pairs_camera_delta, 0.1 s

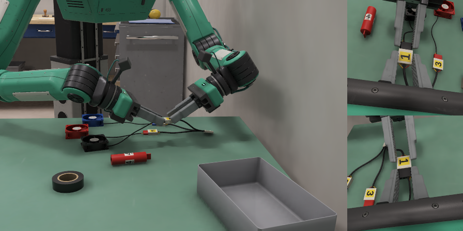R -40 9 1061, 84 40 37, 27 29 -92, 20. L 1 2 1070, -82 58 -3, -24 -29 93, 23. Base. Camera 394, 2 -95 -30

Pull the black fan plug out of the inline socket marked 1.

R: position x=-7 y=+1 z=+0 rotation rx=+0.0 ry=+2.7 rz=+1.4 grip=-20 | L: position x=+8 y=+1 z=+1 rotation rx=+0.4 ry=+0.2 rz=-0.7 grip=-23 | base forward=+0 left=+0 turn_left=+0.0
